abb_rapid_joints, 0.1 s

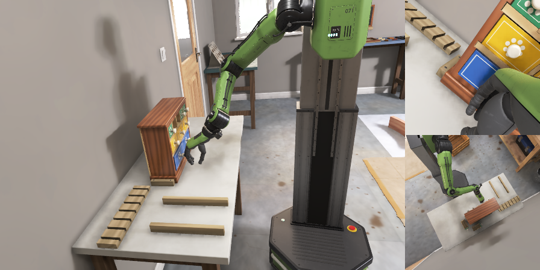R joints -31 48 93 -62 101, 261 -547 57, 0 -7 -100, 24 -97 7, 19, tips 15 29 124, 20 64 126, 4 64 126, -12 64 122. Torso joints 845. Base. Camera 1218 -149 663, -85 -31 -42, -29 95 -11
MoveAbsJ [-30.6,48.3,92.9,-62.0,101.3], vmax, fine, tool0;
g_MoveTo 19.5;
Set_thumb [15.0,29.4,124.5];
Set_index [20.5,63.7,125.6];
Set_middle [3.6,64.0,125.7];
Set_ring [-12.4,64.3,121.8];
Set_torso [844.6];
Set_base [0.0,0.0,0.0];

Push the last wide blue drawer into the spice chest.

MoveAbsJ [-30.6,48.4,92.7,-61.9,101.4], vmax, fine, tool0;
g_MoveTo 19.1;
Set_thumb [15.0,29.5,124.5];
Set_index [20.5,63.6,125.6];
Set_middle [3.6,64.0,124.7];
Set_ring [-12.3,64.5,121.9];
Set_base [-0.1,0.0,0.0];
